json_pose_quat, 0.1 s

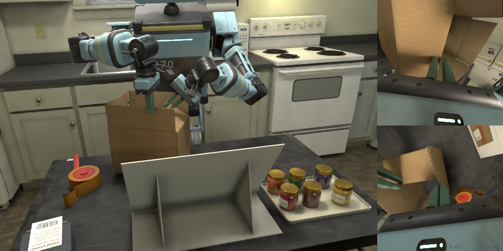R 543 -95 1032, -10 2 -100, 95 -30 -10, 3. L 424 -34 999, -22 -69 -69, -21 -65 73, 13. Base. Camera 1488 -23 1362, -92 5 -39, 7 100 -3
{"right": {"position": [0.543, -0.095, 1.032], "rotation": [0.036, -0.805, -0.591, 0.033], "gripper": 0.003}, "left": {"position": [0.424, -0.034, 0.999], "rotation": [0.392, 0.907, -0.142, -0.058], "gripper": 0.013}, "base": [0.000, 0.000, 0.000]}

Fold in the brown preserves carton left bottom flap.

{"right": {"position": [0.544, -0.095, 1.034], "rotation": [0.035, -0.810, -0.585, 0.031], "gripper": 0.000}, "left": {"position": [0.421, -0.043, 1.006], "rotation": [0.383, 0.911, -0.142, -0.057], "gripper": 0.044}}
